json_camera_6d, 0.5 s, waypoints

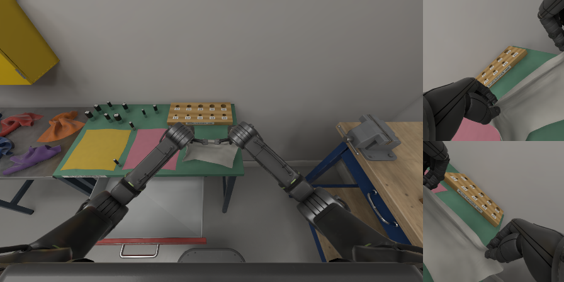R 84 -1 710, 0 56 83, -1 -83 56, 0, tips 12 32 106, 16 44 106, 3 43 107, -11 39 102, -23 40 92. L -88 1 710, 0 55 83, 1 83 -55, 0, tips 13 -37 102, 17 -49 104, 3 -49 105, -11 -45 102, -23 -47 92. Base. Head 0 52. Camera 1496, 0 -61 -79
{"right": {"position": [0.084, -0.001, 0.710], "rotation": [-1.000, 0.007, -0.006, -0.009, -0.831, 0.556], "gripper": 0.000, "thumb": [0.012, 0.032, 0.106], "index": [0.016, 0.044, 0.106], "middle": [0.003, 0.043, 0.107], "ring": [-0.011, 0.039, 0.102], "little": [-0.023, 0.040, 0.092]}, "left": {"position": [-0.088, 0.001, 0.710], "rotation": [1.000, -0.008, 0.005, 0.009, 0.833, -0.554], "gripper": 0.000, "thumb": [0.013, -0.037, 0.102], "index": [0.017, -0.049, 0.104], "middle": [0.003, -0.049, 0.105], "ring": [-0.011, -0.045, 0.102], "little": [-0.023, -0.047, 0.092]}, "base": [0.000, 0.000, 0.000], "head": [0.000, 0.908]}

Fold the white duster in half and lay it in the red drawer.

{"right": {"position": [0.084, -0.015, 0.686], "rotation": [-1.000, 0.007, -0.005, -0.009, -0.862, 0.508], "gripper": 0.000, "thumb": [0.014, 0.053, 0.098], "index": [0.016, 0.032, 0.102], "middle": [0.004, 0.036, 0.103], "ring": [-0.011, 0.039, 0.102], "little": [-0.023, 0.040, 0.092]}, "left": {"position": [-0.088, -0.011, 0.684], "rotation": [1.000, -0.008, 0.006, 0.010, 0.862, -0.508], "gripper": 0.000, "thumb": [0.014, -0.045, 0.099], "index": [0.018, -0.043, 0.103], "middle": [0.004, -0.047, 0.104], "ring": [-0.011, -0.046, 0.102], "little": [-0.023, -0.048, 0.092]}, "base": [0.000, 0.000, 0.000], "head": [-0.013, 0.909]}
